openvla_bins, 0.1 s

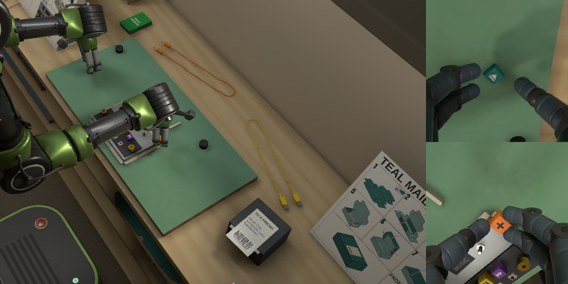R -140 -16 1407, -9 59 80, -8 80 -60, 12, tips 0 -16 145, 12 14 146, -12 13 147. L -384 -243 1575, -10 59 80, -51 -72 47, 33, tips 0 26 146, 12 -24 147, -12 -24 147. Base. Camera 1215, 10 -59 -80

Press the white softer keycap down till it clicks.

108 124 128 127 130 131 0 128 128 128 128 128 128 128 128 128 128 128 128 128 128 128 68 128 128 128 128 128 128 128 128 128 128 128 128
